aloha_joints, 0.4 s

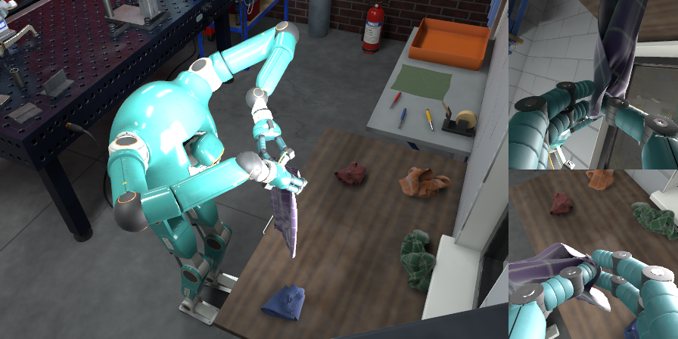R joints 101 73 -76 107 112 -47 82, 509 -89 1149, 35 62 -71, 88 -48 1, 0, tips 0 -5 142, 12 7 145, -12 6 145. L joints 111 63 -88 136 -144 41 -170, 422 -41 1148, 58 -69 -43, 66 71 -24, 0, tips 0 9 144, 12 -6 146, -12 -8 146. Torso joints 487. Base. Camera 806 -933 2078, -33 63 -70, 91 42 -4
[1.938, 1.096, -1.544, 2.368, -2.518, 0.714, -2.964, 0.00, 0.000, 0.009, 0.144, 0.012, -0.006, 0.146, -0.012, -0.008, 0.146, 1.759, 1.280, -1.328, 1.861, 1.961, -0.821, 1.435, 0.00, 0.000, -0.005, 0.142, 0.012, 0.007, 0.145, -0.012, 0.006, 0.145, 0.487, 0.000, 0.000, 0.000]

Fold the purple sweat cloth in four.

[1.958, 1.110, -1.538, 2.373, -2.504, 0.710, -2.972, 0.00, 0.000, -0.011, 0.133, 0.012, 0.010, 0.138, -0.012, 0.009, 0.138, 1.804, 1.292, -1.357, 1.864, 1.973, -0.818, 1.450, 0.00, 0.000, 0.010, 0.133, 0.012, -0.007, 0.139, -0.012, -0.008, 0.137, 0.485, 0.000, 0.000, 0.000]
